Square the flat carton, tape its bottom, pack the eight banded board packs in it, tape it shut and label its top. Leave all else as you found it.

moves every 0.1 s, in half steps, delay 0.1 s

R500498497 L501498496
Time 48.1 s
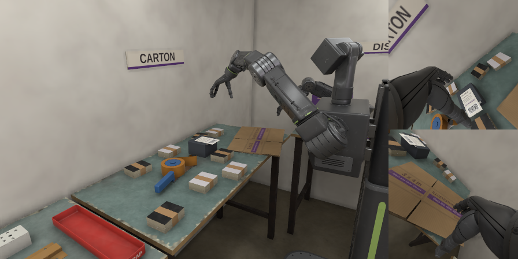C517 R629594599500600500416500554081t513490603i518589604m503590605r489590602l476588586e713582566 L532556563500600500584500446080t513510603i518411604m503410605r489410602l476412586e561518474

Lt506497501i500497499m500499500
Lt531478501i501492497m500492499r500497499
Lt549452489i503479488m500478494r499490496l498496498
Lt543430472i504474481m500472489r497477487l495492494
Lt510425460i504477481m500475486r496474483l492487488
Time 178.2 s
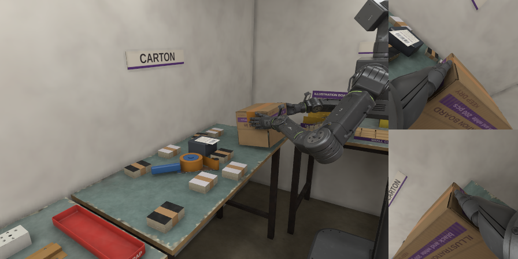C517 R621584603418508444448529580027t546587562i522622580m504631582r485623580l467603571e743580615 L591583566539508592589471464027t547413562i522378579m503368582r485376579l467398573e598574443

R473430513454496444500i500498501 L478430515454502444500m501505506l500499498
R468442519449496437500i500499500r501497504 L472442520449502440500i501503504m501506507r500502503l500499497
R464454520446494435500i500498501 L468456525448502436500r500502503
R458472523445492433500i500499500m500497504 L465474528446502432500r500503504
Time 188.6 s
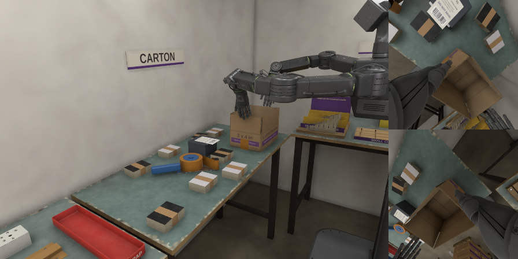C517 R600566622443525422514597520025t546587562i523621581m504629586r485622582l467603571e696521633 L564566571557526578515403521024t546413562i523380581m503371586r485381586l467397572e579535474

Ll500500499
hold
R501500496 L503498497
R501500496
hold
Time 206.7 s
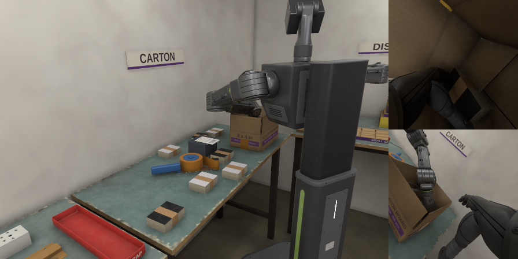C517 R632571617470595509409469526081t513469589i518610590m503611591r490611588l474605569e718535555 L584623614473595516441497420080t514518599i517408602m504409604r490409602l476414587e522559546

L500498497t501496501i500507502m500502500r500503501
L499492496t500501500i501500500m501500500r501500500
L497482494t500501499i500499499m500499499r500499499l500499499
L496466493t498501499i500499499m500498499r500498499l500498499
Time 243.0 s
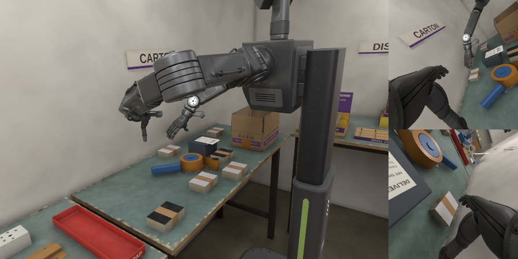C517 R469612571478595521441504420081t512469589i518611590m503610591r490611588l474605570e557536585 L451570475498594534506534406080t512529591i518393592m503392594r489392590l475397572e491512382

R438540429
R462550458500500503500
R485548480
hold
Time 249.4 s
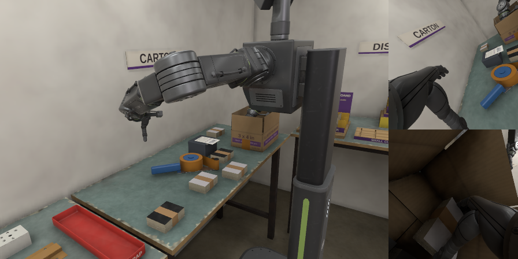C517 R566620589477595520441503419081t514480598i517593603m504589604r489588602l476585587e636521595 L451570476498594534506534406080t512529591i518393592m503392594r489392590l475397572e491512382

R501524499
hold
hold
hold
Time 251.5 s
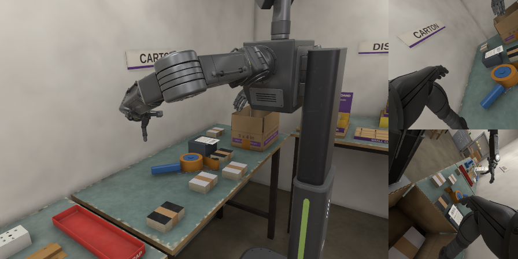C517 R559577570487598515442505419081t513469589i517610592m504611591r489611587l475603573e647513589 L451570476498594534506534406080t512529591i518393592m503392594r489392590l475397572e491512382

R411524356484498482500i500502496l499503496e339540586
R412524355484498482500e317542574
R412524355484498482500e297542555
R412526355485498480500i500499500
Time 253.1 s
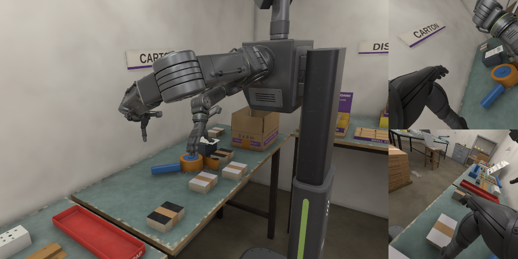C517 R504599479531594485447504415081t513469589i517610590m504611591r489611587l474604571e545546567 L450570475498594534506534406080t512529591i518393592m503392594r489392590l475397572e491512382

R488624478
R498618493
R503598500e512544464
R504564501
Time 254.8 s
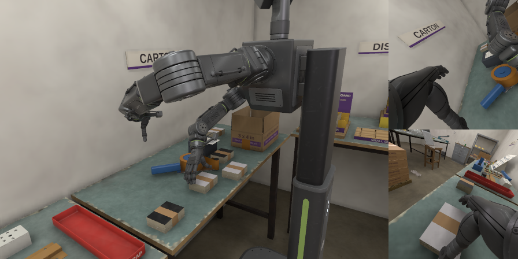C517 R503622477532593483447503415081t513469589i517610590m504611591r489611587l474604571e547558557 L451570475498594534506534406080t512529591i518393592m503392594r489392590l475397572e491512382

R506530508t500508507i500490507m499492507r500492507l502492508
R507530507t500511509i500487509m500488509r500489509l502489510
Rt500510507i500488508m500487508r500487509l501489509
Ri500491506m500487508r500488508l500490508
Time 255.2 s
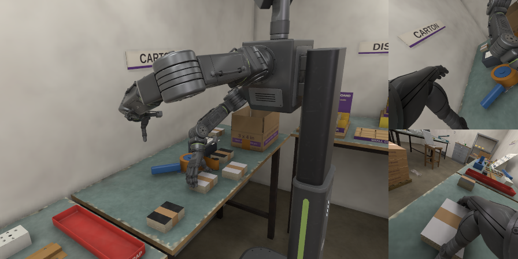C517 R503626478532593483447503415081t512478597i518599598m503600599r489601596l476594581e549560556 L451570475498594534506534406080t512529591i518393592m503392594r489392590l475397572e491512382

Rt500504503i500503498m500488506r500488506l500490507
Rt500497498i500499500m500501499r500499500l501499501
Rt499503501i500495502m500501498r500498501l501503498
Rt499511504i500490504m500500498l501505496
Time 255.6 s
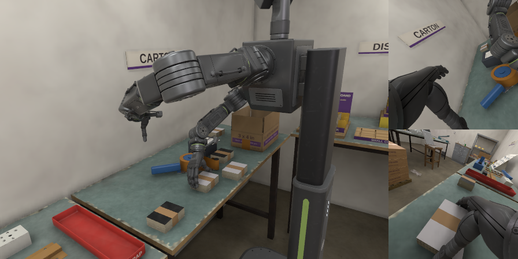C517 R503626478531593483447503415081t513478597i518597599m503596602r490596599l476589585e549560556 L451570475498594534506535406080t512529591i518393592m503392594r489392590l475397572e491512382

Rt500516506i500487505m500493502r500497501l500499501
Rt501515505i500488505m500492503r500495502l500496502
Rt500514504i500488505m500492503r500494502l500496502
R504500501t500515504i499487505m500492503r499496501
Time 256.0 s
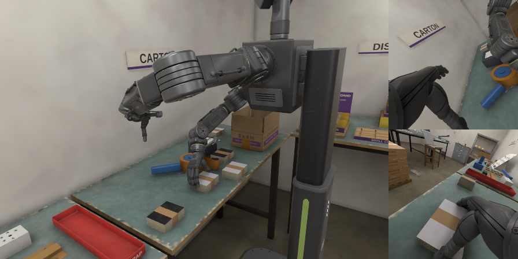C517 R503626478531593483447502415081t514483600i518594601m503593603r490594600l476587586e549560556 L451570475498594534506535406080t512529591i518393592m503392594r489392590l475397572e491512382

R504500501i499486504r499496501l501500500
R504496501t499514504m500492502
R503490500
R503472500
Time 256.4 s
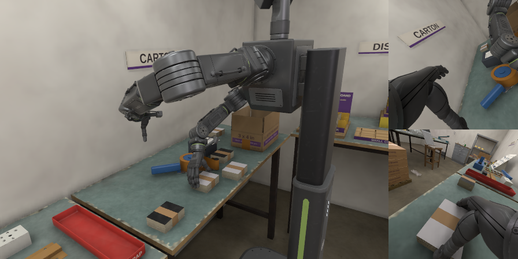C517 R504626478532593483447503415081t514483600i518594602m503593604r489594600l476587586e549560557 L451570475498594534506535406080t512529591i518393592m503392594r489392590l475397572e491512382

R503450500t497514503r500498501
R503410500
R504376501e475438540
R509356508t497512503r501496501e477426547
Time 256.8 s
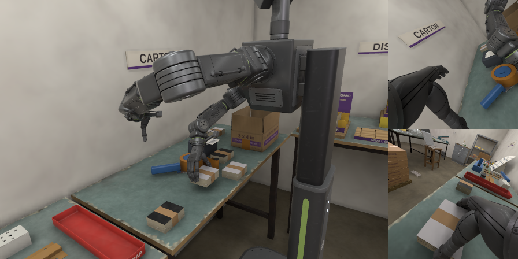C517 R504614478531594483447503415081t514484601i518594601m503593604r489594600l476587586e547554561 L451570475498594534506535406080t512529591i518393592m503392594r489392590l475397572e491512382

R517358519e487426554
R541384550e517438572
R565414579e548452591
R584438606500502497500e578458606
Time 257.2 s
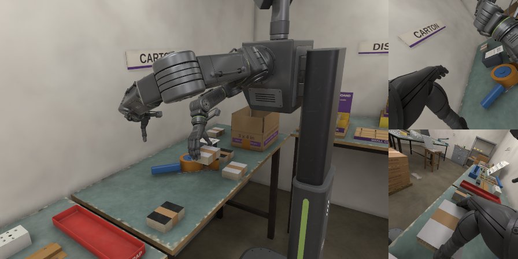C517 R508594484531594484447503416081t513483600i518594601m503593604r490594599l476587586e548543573 L450570475498594535506535406080t512529591i518393592m503392594r489392590l475397572e491512382

R594450618
R598456623
R600460624
R600460624500502500500t496513503m501492501
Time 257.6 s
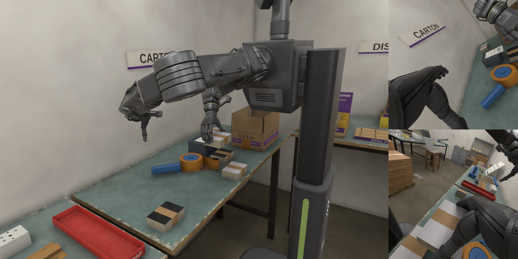C517 R523586504531594483446503416081t513483600i518594601m503593604r490594599l476587586e566537591 L451570476498594535506535406080t512529591i518393592m503392594r489392590l475397572e491512382

R600460624
R601460625e659448556
R601460625500500497500
R600460624
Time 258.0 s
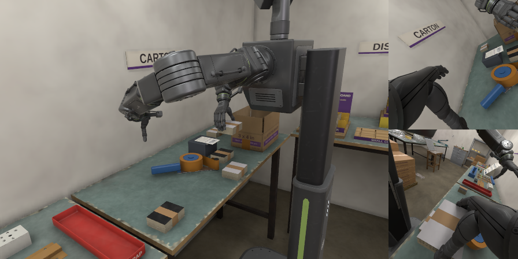C517 R539580525530594483445503417081t512484600i518594602m504593604r490594599l477587586e592530601 L451570476498594535506535406080t512529591i518393592m503392594r489392590l475397572e491512382

R600460624500502497500t498512503r500496502
R600460624
R600460624
R599460625r500494502
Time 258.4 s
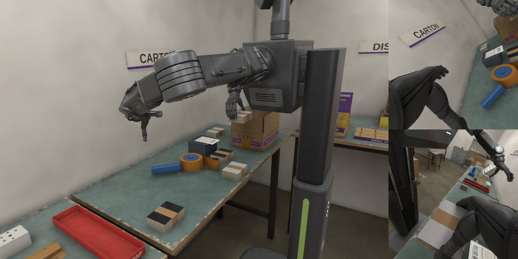C517 R555573545531594482444503417081t512483600i518594602m504593604r490594600l477587586e620522601 L451570476498594534506535406080t512529591i518393592m503392594r489392590l475397572e491512382

R599460625
R600460627499502499500
R596462620
R577468593
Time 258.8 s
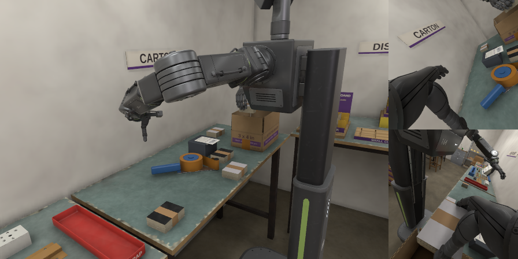C517 R570567566531593482443503418081t513483600i518593602m504593604r490594600l477587586e641515593 L451570476498594534506535406080t512529591i518393592m503392594r489392590l475397572e491512382

R555478564t499511502m500493501
R536486543501500499500e521474484 Le500502500
R528488535
R526490531
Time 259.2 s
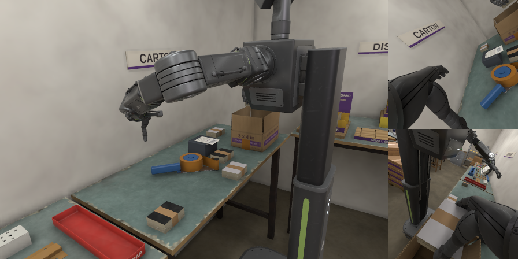C517 R577564575531593481442503418081t514484600i518594601m503593604r490593600l476587586e646511590 L451570476498594534506534406080t512529591i518393592m503392594r489392590l475397572e491512382

R525490529
R523490528e501458493
R523488528t496510502i500485504r500494502e500450492 Le500500500
R519490524e499460496
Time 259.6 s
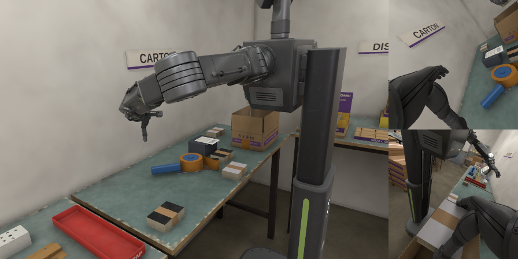C517 R581563580531593481442503418081t514484600i518594601m503593604r490593600l476587586e647505588 L451570476498594534506534406080t512529591i518393592m503392594r489392590l475397572e491513382

Re496472499
hold
hold
hold
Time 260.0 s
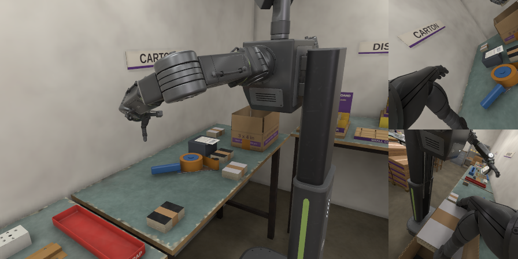C517 R582562582531593482443503418081t513484600i518593602m503593604r490593600l477587586e647501588 L451570476498594534506534406080t512529591i518393592m503392594r489392590l475397572e491513382

hold
L501498499
R503488497e501494499 L501490499e499488501
R501474499t495510502i499486504r500493502e501478499 L501474499e499472501
R501454499e501462499 L501454499e500458500
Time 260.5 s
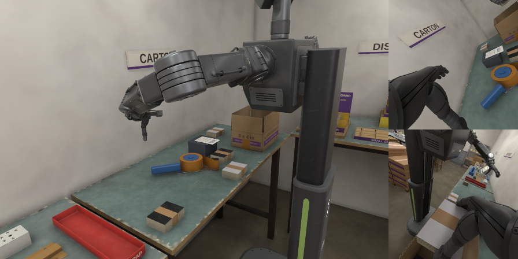C517 R583561582531593482443503418081t513484600i518593602m503593604r490593600l477587586e647500588 L451568476498594534506534406080t512529591i518393592m503392594r489392590l475397572e491511382

R501444499e501454499 L501444499e501454499
R501444499e501452499 L501444499e501454499
R501448499e501454499 L501448499e501456499
R501456499e500460500 L501458499e500458500
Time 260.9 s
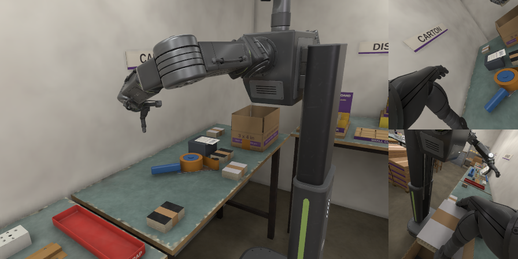C517 R582552582531593482443503418081t513484600i517593602m503593604r490593600l476587586e647492588 L451559476498594534506534406080t512529591i518393592m503392594r489392590l475397572e491503382

R501458499e501462501 L501460499e500460500
R501458499e501458501 L501458499e500458500
R503456500e501454501 L501454499e499454501
R503462500t497509502m501493501e499456501 L503462497e497454503
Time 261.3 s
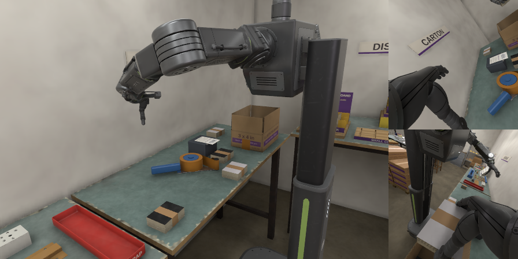C517 R583545582531593482443503418081t513484600i517593602m503593604r490593600l476587586e647485588 L451553476498594534506534406080t512529591i518393592m503392594r489392590l475397572e491496382

hold
hold
hold
hold
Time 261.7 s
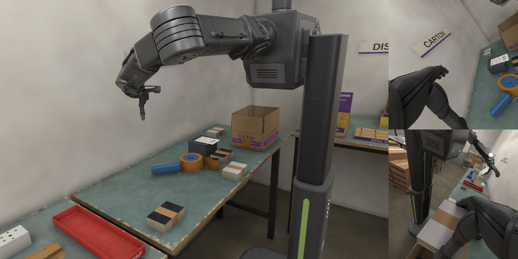C517 R583542583531593482443503418081t513483600i517593602m504593604r490593600l476587586e647482588 L451550476498594534506534406080t512529591i518393592m503392594r489392590l475397572e491492382

L501498499
hold
R503498497
R501528496
R501572496
R503608494
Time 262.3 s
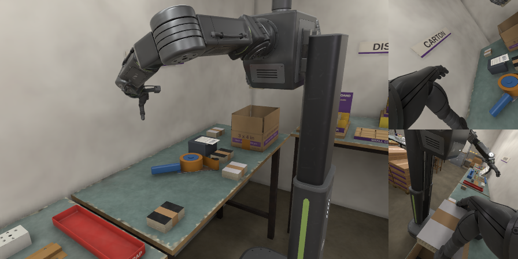C517 R583547582531593482443503418081t513483600i517593602m504593604r490593600l476587586e646483589 L451550476498594534506534406080t512529591i518393592m503392594r489392590l475397572e491492382

R503626494
R504632493
R504632490
R504632484
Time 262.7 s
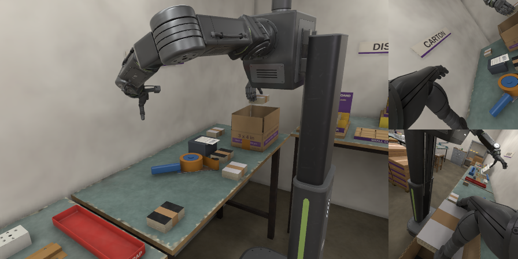C517 R583568582531593481443503418081t513483600i517593602m504593604r490593600l476587586e643494592 L451550476498594534506534406080t512529591i518393592m503392594r489392590l475397572e491492382

R504630482
R505630477
R507630476
R504630479
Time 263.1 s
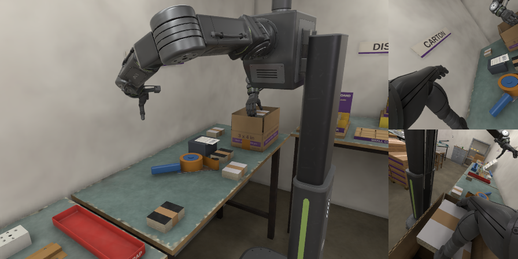C517 R583590579531593481443503418081t513483600i517593602m504593604r490593600l476587586e639508592 L451550476498594534506534406080t512529591i518393592m503392594r489392590l475397572e491492382

R503630483
R503628486
R501624490e463584481
R501608493t498509502m500494501
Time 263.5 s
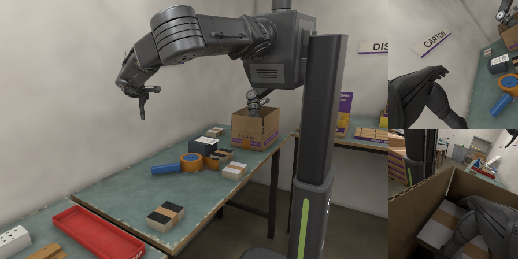C517 R584612576531593481442503418081t513483600i517593602m504593604r490593600l476587586e634524589 L451550476498594534506534406080t512529591i518393592m503392594r489392590l475397572e491492382

R501584496
R501554496
hold
hold
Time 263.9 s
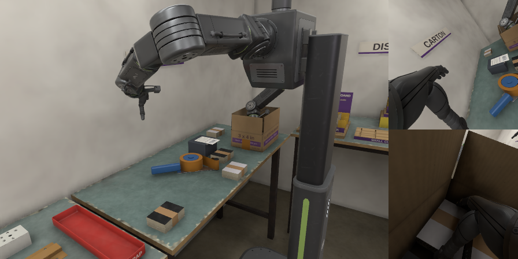C517 R584624576531593481443503418081t513483600i517593602m503593604r490593600l476587586e630531587 L451550476498594534506534406080t512529591i518393592m503392594r489392590l475397572e491492382

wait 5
R501500499
hold
hold
R501498499t499507503i500491503m500496501r500496502l501499501
R501494499t500501501i500498501m500499500r500499500l500501500
R501482501t500500499i500501500m500501500r500501500
R504468504t500500499i500502499m500502499r500502499l500502499
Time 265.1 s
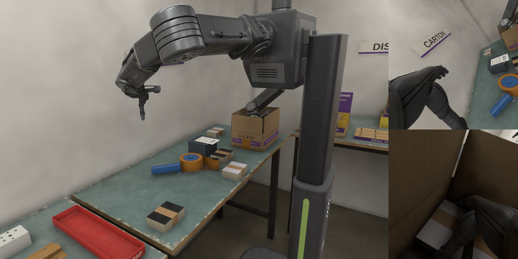C517 R584624576531593482443503418081t513481599i518594602m503593604r490593600l476587586e631531587 L451550476498594534506534406080t512529591i518393592m503392594r489392590l475397572e491492382

R506442508t499499499i500501499m500502499r500502499l500502499
R507418513t497498499i500502498m500503498r500502498l500503498
R506388514t499494496i500507495m500508494r500507495l500510492
R502364513t499491493i500513491m500511492r500513491l499512489
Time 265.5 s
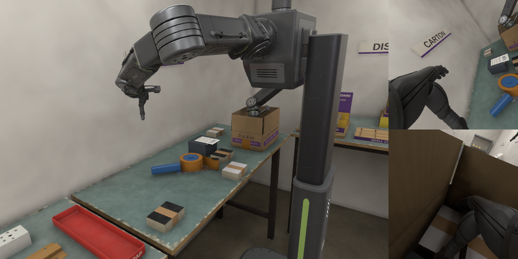C517 R584614577531593482443503418081t512480598i518596600m503596602r490596598l476589585e635522590 L451550476498594534506534406080t512529591i518393592m503392594r489392590l475397572e491492382

R499350513t501490492i500513491m500513490l498514487
R495346511r500509493
R490352504t501497496r500505496
R483366492l499503496
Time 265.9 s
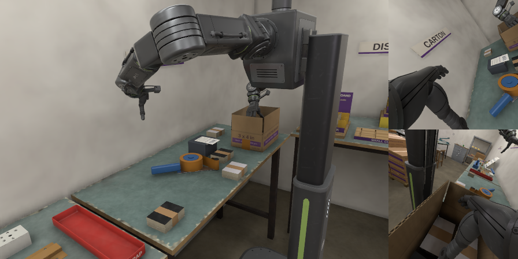C517 R584590580531594483443504418081t512469590i518609591m503610592r490609589l475603572e640505592 L451550476498594534506534406080t512529591i518393592m503392594r489392590l475397572e491492382

R468404458
R453444422
R440478392499498499500
R433500374
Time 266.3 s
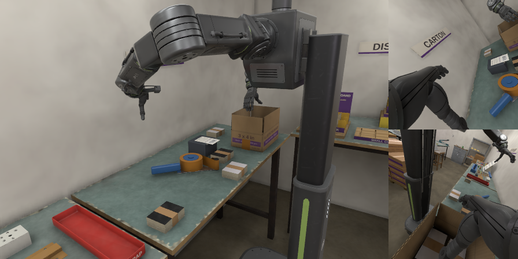C517 R578575572531593483443504418081t513469589i518610590m503610591r490611588l474604571e640503593 L451550476498594534506534406080t512529591i518393592m503392594r489392590l475397572e491492382

R428510364499498501500
R425512361e439602500
R425512361
R427514360
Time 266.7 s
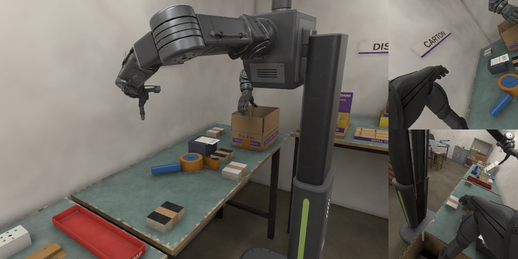C517 R566577550532593483444504417081t513469589i518610590m503610591r490611588l474604571e631519593 L451550476498594534506534406080t512529591i518393592m503392594r489392590l475397572e491492382

R427514360499498501500
R427514360
R425514361e379598464
R425514361e372584457
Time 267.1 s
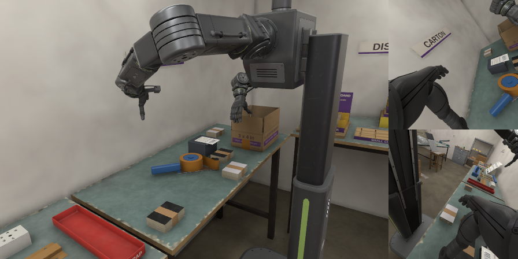C517 R554579528532593483445504417081t513469589i518610590m503610591r490611588l474605571e614538588 L451550476498594534506534406080t512529591i518393592m503392594r489392590l475397572e491492382

R428518364500498503500e368566456
R434526373e376554450
R449554401e411544448
R466586431
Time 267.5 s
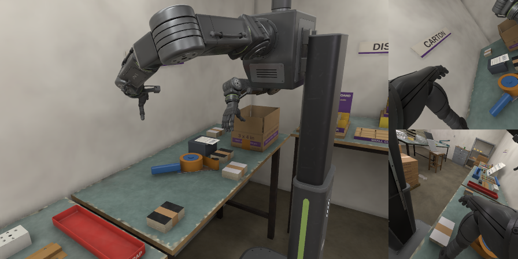C517 R542583506532593483446504416081t513469589i518610590m503610591r490611588l474605571e594548580 L451550475498594534506534406080t512529591i518393592m503392594r489392590l475397572e491492382

R484620462
R495640485
R503644497
R506634503
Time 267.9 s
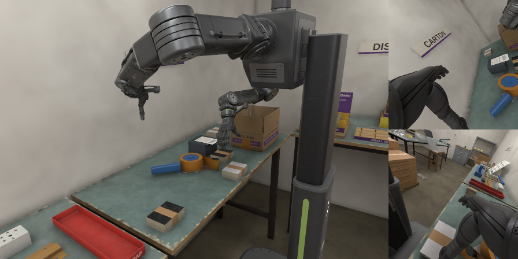C517 R538601499532593483446503416081t513469589i518610590m503610591r490611588l474605571e592554572 L451550475498594534506534406080t512529591i518393592m503392594r489392590l475397572e491492382

R506614503
R506590503
R503556503
R504528501
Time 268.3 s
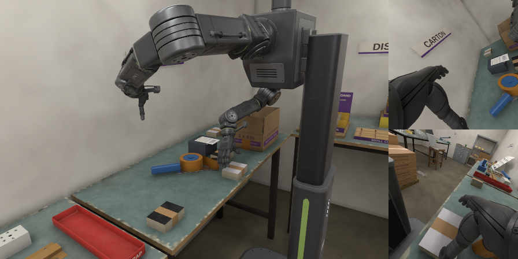C517 R538620499532593483446503416081t513469589i518610590m503610591r490611588l474605571e593557568 L451550475498594534506534406080t512529591i518393592m503392594r489392590l475397572e491492382

hold
hold
hold
hold
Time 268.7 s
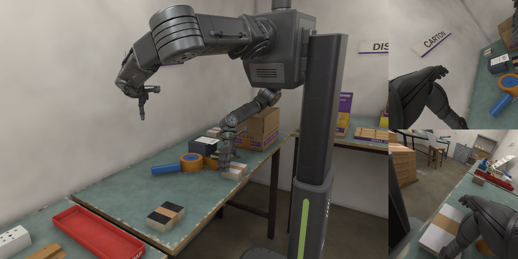C517 R538622499531593483446503416081t513469589i518610590m503610591r490611588l474605571e593558567 L451550475498594534506534406080t512529591i518393592m503392594r489392590l475397572e491492382

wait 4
R506516506t500505505i500493505m500495504r500495505l502495506
R507532510t500510509i500487509m500489509r500489509l502490510
R509530508t500511509i500487509m500488509r500488509l502489510
R506518506t500508506i500488508m500488508r500487508l501489509
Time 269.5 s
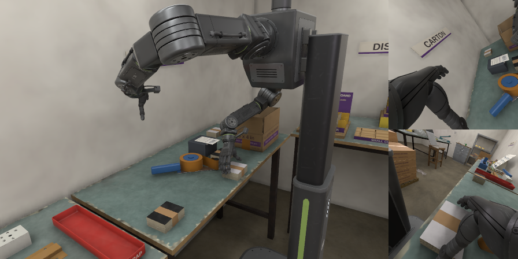C517 R539626500532593483445503416081t513477596i518600598m503601598r490602595l476596580e593558566 L451550475498594534506534406080t512529591i518393592m503392594r489392590l475397572e491492382

R504506501t500505503i500494505m500487507r500487507l501490508
Rt500499500i500502498m500488505r499500500l501490507
Rt499497497i500495502m500500499r499500500l501497502
Rt499505501i499492502m500501498r500499500l500502499
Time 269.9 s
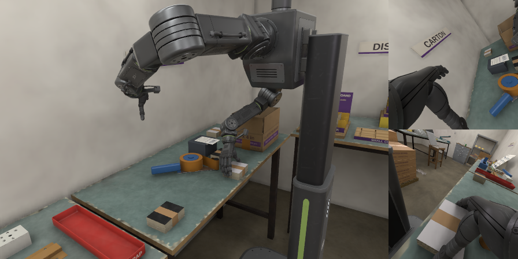C517 R539626500531593483445503416081t513477597i518597600m503593604r489597599l476586587e594558566 L451550475498594534506535406080t512529591i518393592m503392594r489392590l475397572e491492382

Rt500515506i499488505m500500499l500505497
Rt500517507m500496501l500501500
Rt500515505i500489504m500492502r500497501l500498501
Rt499517505i500485506m500491503l500495503
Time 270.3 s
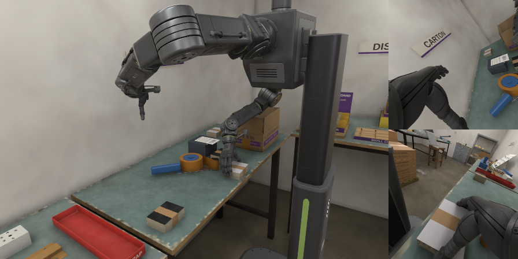C517 R539626500531593483446503416081t514482599i518594601m503593603r490595599l476588585e594558566 L451550476498594534506534406080t512529591i518393592m503392594r489392590l475397572e491492382

hold
Ri499483505
R503498500
R504492501
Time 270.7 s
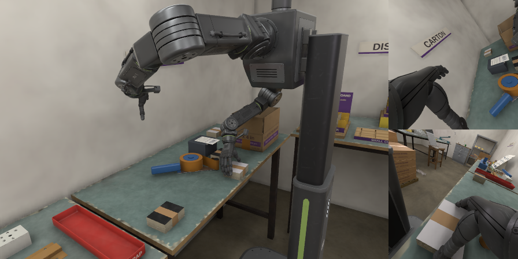C517 R539626500531593482445502416081t514482600i519595602m503592604r490594600l476585588e594558567 L451550475498594534506534406080t512529591i518393592m503392594r489392590l475397572e491492382

R504476501
R503454500
R503416500
R503384500i499488504
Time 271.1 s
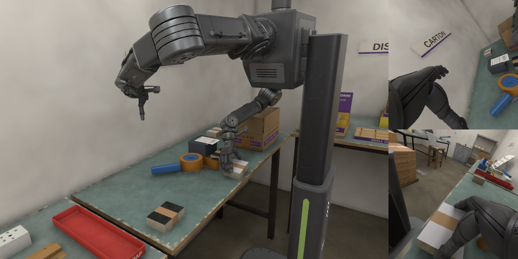C517 R539619500531593483445503416081t514486601i518583606m502594604r489595599l476585588e594557569 L451550475498594534506535406080t512529591i518393592m503392594r489392590l475397572e491492382

R501362501t498513503i499500500m502488502r500495502
R501354499i499505499m503487502r500494502l501499501
R503352500
R503352500t497511502r500493502l501498501
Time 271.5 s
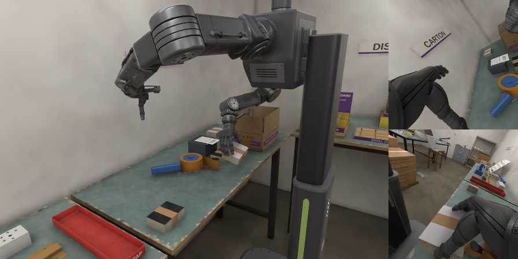C517 R539596500531594483445503416081t514486602i518584606m502595604r489595599l476584588e594552575 L451550475498594534506535406080t512529591i518393592m503392594r489392590l475397572e491492382

R506354503e460456542
R509364511e452432559
R523394536t495510502i499500500m503486502e480418573
R542432569e532418573
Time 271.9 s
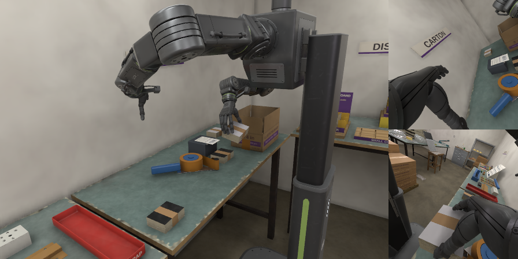C517 R540574502531594483445503416081t514487602i518585606m503595604r489595599l476584588e588543584 L450550475498594534506535406080t512529591i518393592m503392594r489392590l475397572e491492382

R558466598
R569488616499502499500
R573498626i499501500r500493503
R573502629
